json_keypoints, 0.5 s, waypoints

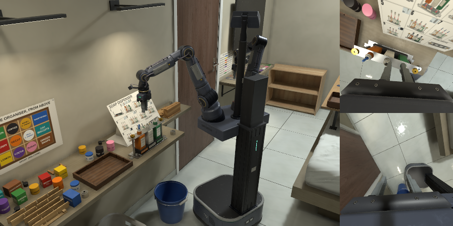R 402 -440 196, 0 0 -100, -100 -4 0, 55. L 194 614 245, 0 1 -100, 58 -82 -1, 25. Base. Camera -1306 1409 982, 76 -50 -41, -56 -83 -2
{"right": {"points": [401.7, -440.2, 316.4, 439.4, -438.3, 196.5, 364.4, -441.5, 196.4]}, "left": {"points": [193.9, 612.7, 364.8, 207.3, 595.1, 244.7, 181.1, 632.1, 244.9]}, "base": [0.0, 0.0, 0.000]}

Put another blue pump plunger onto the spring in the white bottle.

{"right": {"points": [401.3, -440.3, 316.4, 439.0, -438.2, 196.4, 364.0, -441.4, 196.3]}, "left": {"points": [330.9, 455.3, 362.5, 340.6, 434.7, 242.5, 323.1, 476.5, 242.5]}, "base": [0.1, 0.1, 0.000]}
